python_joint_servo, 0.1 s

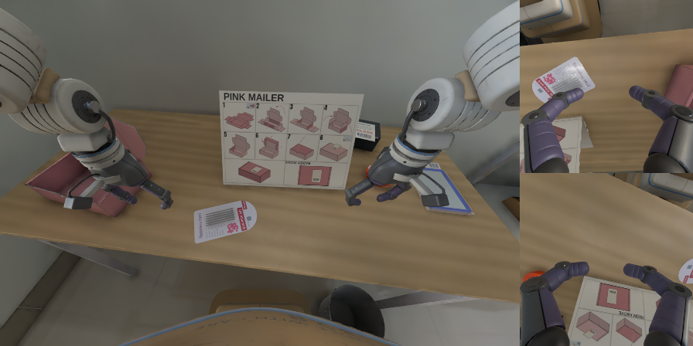R joints 131 36 -114 127 -71 24 78, 320 -246 151, 0 0 -100, -18 98 0, 42, tips 0 -30 130, 0 29 131. L joints 132 38 -116 129 -71 24 78, 316 254 151, 0 0 -100, 17 99 0, 60, tips 0 38 138, 0 -38 139. Torso joints 438. Base. Head 0 49. Camera 105 0 503, 65 0 -76, 0 -100 0
right.servo_j([2.284, 0.632, -1.992, 2.220, -1.247, 0.425, 1.363])
right.gripper.move(0.042)
right.move_thumb(0.000, -0.030, 0.130)
right.move_index(0.000, 0.029, 0.131)
left.servo_j([2.311, 0.659, -2.019, 2.248, -1.234, 0.422, 1.368])
left.gripper.move(0.060)
left.move_thumb(0.000, 0.038, 0.138)
left.move_index(0.000, -0.038, 0.139)
torso.move(0.438)
base.move(0.000, 0.000, 0.000)
head.move(0.001, 0.856)

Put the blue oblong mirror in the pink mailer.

right.gripper.move(0.072)
right.move_thumb(0.000, -0.052, 0.139)
right.move_index(0.000, 0.051, 0.141)
left.move_thumb(0.000, 0.039, 0.138)
head.move(0.002, 0.856)
